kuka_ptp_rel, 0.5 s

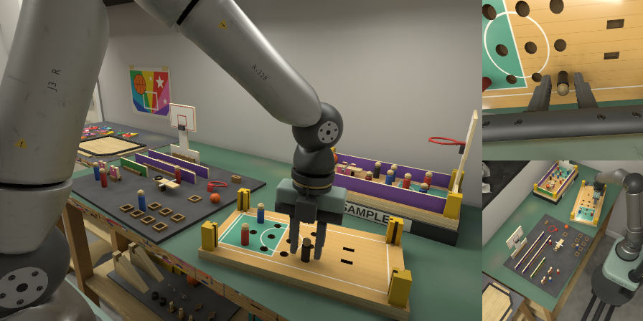R joints 12 16 -24 118 9 48 -54, 395 -230 896, 0 0 -100, 23 -97 0, 32. Torso joints 427. Base. Camera -36 -403 1221, 76 56 -33, 60 -80 1

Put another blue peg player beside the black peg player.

PTP_REL {A1 -4.74, A2 -8.55, A3 0.57, A4 -0.43, A5 -5.21, A6 7.98, A7 8.55}
